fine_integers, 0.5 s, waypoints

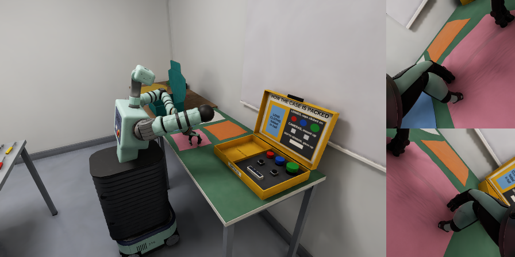R 434 -94 813, 1 0 -100, 100 -10 1, 37, tips 12 14 105, 18 65 106, 3 62 105. L 452 78 813, 1 0 -100, -99 11 -1, 35, tips 13 -14 105, 18 -61 106, 4 -62 106. Base. Camera -87 -1182 1556, 38 80 -46, 89 -45 -4
43382,-9389,81280,23262,21099,100,3720,1236,1378,10460,1758,6466,10571,345,6250,10537,45181,7831,81331,-20928,23332,-98,3509,1252,-1373,10477,1780,-6133,10638,352,-6151,10552,0,0,0

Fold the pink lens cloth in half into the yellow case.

43238,-9433,81025,23270,21122,34,1494,1244,2172,10429,1761,5535,10590,346,6080,10558,45037,7864,81060,-20959,23365,-4,1145,1255,-2285,10495,1776,-5920,10565,351,-5431,10584,-3,23,1
